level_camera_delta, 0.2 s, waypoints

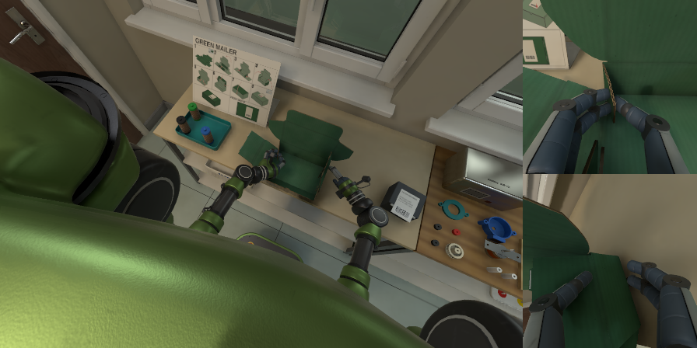R 302 825 344, -13 64 76, 56 68 -48, 49, tips 0 -34 146, 12 32 147, -12 32 146. L 70 860 457, 35 45 82, 90 9 -43, 0, tips 0 10 145, 12 -7 145, -12 -3 146. Base. Camera 909, 0 92 39, 100 0 0

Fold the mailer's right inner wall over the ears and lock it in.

R543498475489493490490t500503500i500498500m500498500 L501503499500501501500t500479489i500523486m500511494 B500500500
